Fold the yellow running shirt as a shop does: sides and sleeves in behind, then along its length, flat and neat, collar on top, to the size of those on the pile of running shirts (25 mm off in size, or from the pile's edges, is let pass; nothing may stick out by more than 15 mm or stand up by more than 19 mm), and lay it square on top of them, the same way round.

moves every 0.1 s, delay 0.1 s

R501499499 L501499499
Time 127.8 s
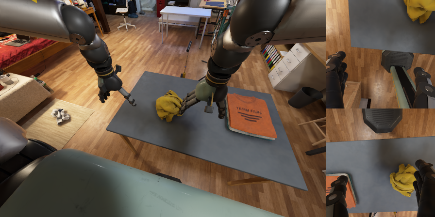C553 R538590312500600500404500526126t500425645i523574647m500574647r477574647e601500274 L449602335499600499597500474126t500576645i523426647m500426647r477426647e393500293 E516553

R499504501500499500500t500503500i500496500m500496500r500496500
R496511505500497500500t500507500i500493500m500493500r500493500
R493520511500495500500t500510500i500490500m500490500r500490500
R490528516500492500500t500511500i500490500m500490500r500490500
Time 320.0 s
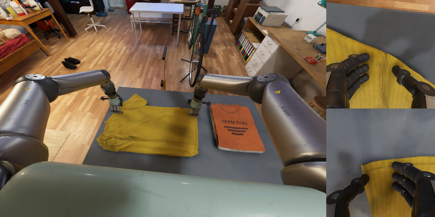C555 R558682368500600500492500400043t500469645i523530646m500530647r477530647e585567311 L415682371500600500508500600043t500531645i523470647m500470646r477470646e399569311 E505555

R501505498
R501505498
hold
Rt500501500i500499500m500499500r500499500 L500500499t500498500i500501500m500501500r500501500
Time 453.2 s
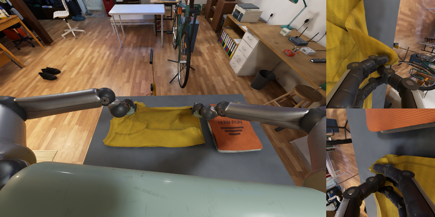C555 R559671367496578563505563422000t500497643i523496643m500514648r477496643e621576288 L448649359498579561499439579000t500502643i523504643m500486649r477505643e379572293 E505555

R500499508492500499500 L498495529493512501500
R500500508492500499500 L499500530493514501500
R500500508492500500500 L499504529493514501500
R500500508492500500500 L498506527494514501500
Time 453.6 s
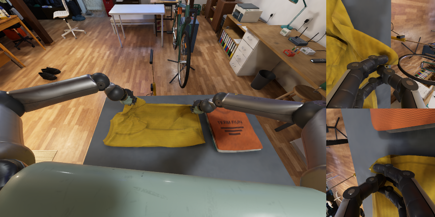C555 R559671370497584554505554416000t500498643i523496643m500514648r477496643e618575292 L448648370507585552513447584000t500502643i523504643m500486649r477505643e379570295 E505555

R501501507492500499500 L499508526494514501500r500501500
R500501506492500499500 L499512525494513502500
R500501506492501499500 L500515524494512503500e523499521
R501502506492501500500 L500517522495511503500
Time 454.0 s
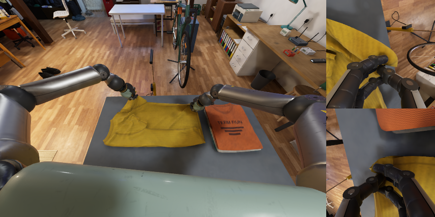C555 R559672374498591542505542410000t500498643i523496643m500514648r477496643e610573298 L447654383516590540534457584000t500502643i523504643m500486649r477506643e388569303 E505555

R501502505493500500500 L500518521495511502500i500501500
R500502504494500499500 L500517516496509502500
R500501502495500499500 L500511512497507502500
R500500500497500500500 L500506506
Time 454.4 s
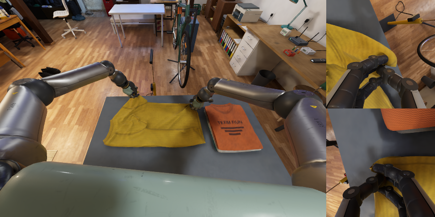C555 R559673376499594534505534406000t500498643i523496643m500514648r477496643e606573301 L447661391518593531546464581000t500501643i523505643m500486649r477506643e396570309 E505555

R501499499 L500501501500501501500
hold
hold
hold
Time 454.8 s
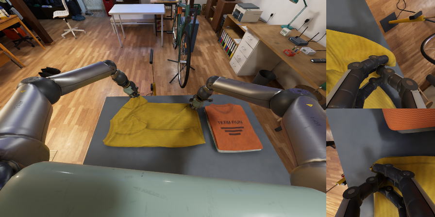C555 R559673376499595531505531405000t500498643i523496643m500514648r477496643e604573302 L447663393518594529550466580000t500501643i523505643m500485649r477506643e399570311 E505555

hold
hold
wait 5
L501499499e504513499
Le504521496
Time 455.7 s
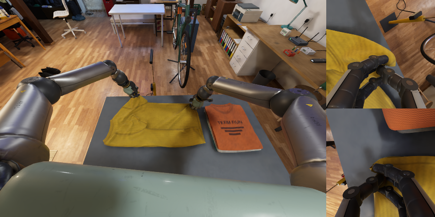C555 R559674376499595531505531405000t500498643i523496643m500514648r477496643e604573302 L447663393518594529550466580000t500501643i523505643m500485649r477506643e399573310 E505555

Le505522496
Le506520496
Le507520496
Le509520497
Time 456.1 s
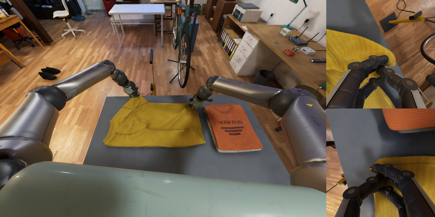C555 R559673376499595531505531405000t500498643i523496643m500514648r477496643e604573302 L447663393518594529550466580000t500501643i523505643m500485649r477506643e399579308 E505555

Le510520497
Le510520496
L501499499e512519497
Le512518497
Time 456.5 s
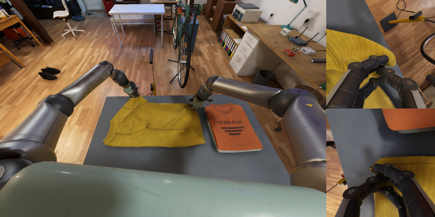C555 R559674376499595531505531405000t500498643i523496643m500514648r477496643e604573302 L447663393518594529550466580000t500501643i523505643m500485649r477506643e403590306 E505555

Le513517497
Le514517497
Le515516497
Le516516497
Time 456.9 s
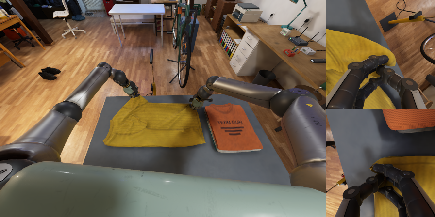C555 R559673376499595531505531405000t500498643i523496643m500514648r477496643e604573302 L447663393518594529550466580000t500501643i523505643m500485649r477506643e407596304 E505555

Le517516497
Le518515497
Le519514497
Le519513497
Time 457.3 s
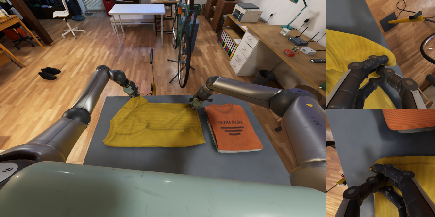C555 R559673376499595531505531405000t500498643i523496643m500514648r477496643e604573302 L447663393518594529550466580000t500501643i523505643m500485649r477506643e413604302 E505555

Le520512497
R500499499 L500498499e520511497
Le520510497
Le521510497
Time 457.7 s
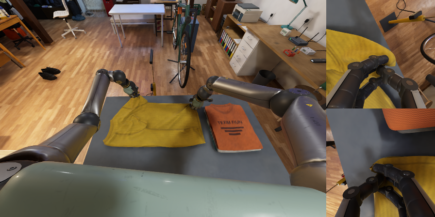C555 R559674376499595531505531405000t500498643i523496643m500514648r477496643e604573302 L447663393518594529550466580000t500501643i523505643m500485649r477506643e424611300 E505555

Le521509497
Le520509496
L501498499501500500500e519509495
R500498499501500500500 L500496497502498502500e512510492
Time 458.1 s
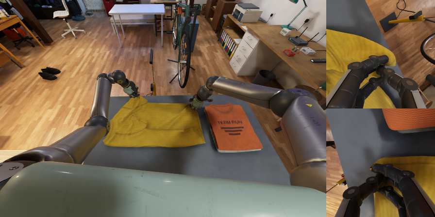C555 R559674376499595531505531405000t500498643i523496643m500514648r477496643e604573302 L447663393518594529550466580000t500501643i523505643m500485649r477506643e431614299 E505555

R500498498502500500500 L500494494504496505500
R500498497503500500500 L499489491507494508500
R500497496504500500500 L500487488508492509500
R500497496504500501500 L500486487509492510500
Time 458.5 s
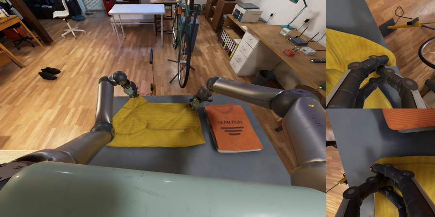C555 R559673376499594533505533406000t500498643i523496643m500514648r477496643e605573301 L446661391510593535548465580000t500501643i523505643m500485649r477506643e435620293 E505555

R499497496504500501500 L500486487510492511500
R499497496505500500500 L500486485509491510500
R499497495506500500500 L500487483509491508500
R499498494507500500500 L500486480510491506500
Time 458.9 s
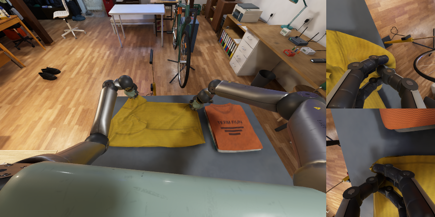C555 R559672375498592540505540408000t500498643i523496643m500514648r477496643e609573299 L446655386490587547543461581000t500501643i523505643m500486649r477506643e427625283 E505555

R500497493507500500500 L499486476510490505500
R499497491508500501500 L499486474510490504500
R499497490508500501500 L499488473510490503500
R499498490508500501500 L499492473509490502500
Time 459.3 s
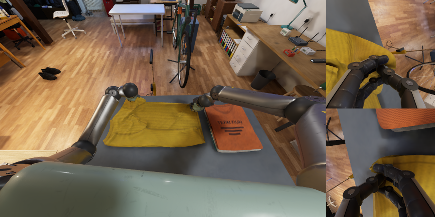C555 R559671373498587549505549413000t500498643i523496643m500514648r477496643e614574294 L446649377475578558535452580000t500501643i523505643m500486649r477506643e414625276 E505555

R499498491509500500500 L500496473508490501500
R499499490509500500500 L500499472508490501500
R499500490508499501500 L500502472507489500500
R500500491507500501500 L500507473506489499500
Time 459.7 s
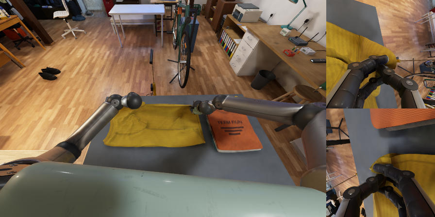C555 R558671369497580560504560420000t500498643i523496643m500514648r477496643e619576290 L446647365464569563524442578000t500501643i523505643m500486649r477506643e402620274 E505555

R500500491507500501500 L501511474505489499500
R499500491507500500500 L501513475505489498500
R499500491506500500500 L501514476504489498500
R500500491506500500500 L500516477504489496500e499499500
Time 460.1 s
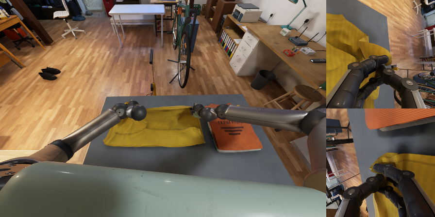C555 R558671366496574568504568427000t500498643i523496643m500514648r477496643e623578286 L446651353455564562510435575000t500501643i523505643m500486649r477506643e398617274 E505555

R500501491506500500500 L501517478504489494500e499500499
R499502491506500501500 L501517479504489494500e500502497
R499502492506500501500 L501519478503489493500e501503496
R500502492506500500500 L500519479503491491500e495500494
